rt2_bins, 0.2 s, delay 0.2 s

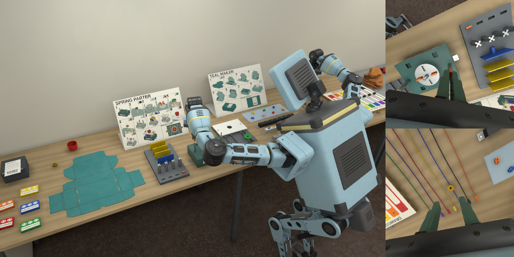R 533 -571 979, 0 0 -100, 48 88 0, 40. L 523 440 980, -1 1 -100, 74 68 0, 5. Base. Camera -563 1241 2002, 66 -48 -58, -59 -80 -1

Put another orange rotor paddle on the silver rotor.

0 128 128 128 128 128 128 163 136 99 112 129 128 170 255 128 128 128
